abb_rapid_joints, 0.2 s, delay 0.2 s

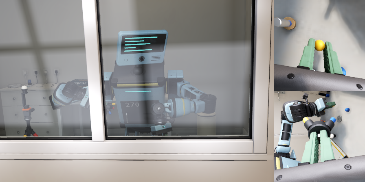R joints 106 53 -56 100 -49 67 -165, 521 -148 296, -2 90 -44, 43 -39 -81, 6. L joints 109 36 -84 110 63 -98 113, 524 175 59, 23 18 -96, 65 -76 1, 18. Torso joints 328. Base. Camera 2051 221 643, -98 -12 -17, -11 99 -4
T_ROB_R: MoveAbsJ [106.2,53.5,-56.2,99.7,-49.1,67.3,-164.7], vmax, fine, tool0;
T_ROB_R: g_MoveTo 6.2;
T_ROB_L: MoveAbsJ [108.9,35.8,-84.4,109.5,62.8,-97.6,112.7], vmax, fine, tool0;
T_ROB_L: g_MoveTo 17.6;
Set_torso [327.8];
Set_base [0.0,0.0,0.0];

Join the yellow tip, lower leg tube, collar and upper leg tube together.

T_ROB_R: MoveAbsJ [106.2,53.5,-56.1,99.7,-49.0,67.3,-164.6], vmax, fine, tool0;
T_ROB_R: g_MoveTo 0.0;
T_ROB_L: MoveAbsJ [113.6,45.1,-84.3,128.4,70.7,-103.5,126.6], vmax, fine, tool0;
T_ROB_L: g_MoveTo 0.0;
